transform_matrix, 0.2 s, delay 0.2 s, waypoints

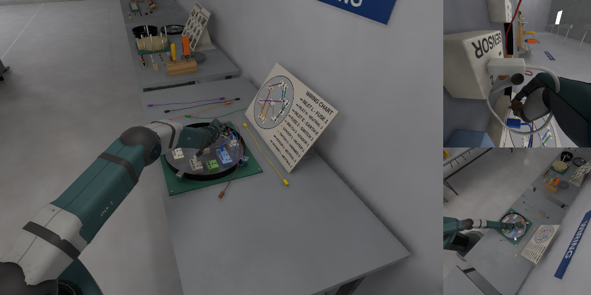R 870 237 58, 73 -26 -63, 52 82 26, 0, tips 4 42 121, 17 58 127, 7 45 64. Base. Camera 150 -361 766, 57 51 -65, 66 -75 0
matrix: -0.445 0.516 0.732 0.870 0.513 0.817 -0.264 0.237 -0.734 0.258 -0.628 0.058; gripper: 0.000; thumb: 0.004 0.042 0.121; index: 0.017 0.058 0.127; middle: 0.007 0.045 0.064
base: 0.000 0.000 0.000

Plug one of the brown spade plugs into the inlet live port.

matrix: -0.565 0.516 0.644 0.872 0.422 0.851 -0.312 0.239 -0.709 0.096 -0.699 0.068; gripper: 0.011; thumb: 0.019 0.028 0.125; index: 0.015 0.064 0.125; middle: 0.007 0.044 0.071
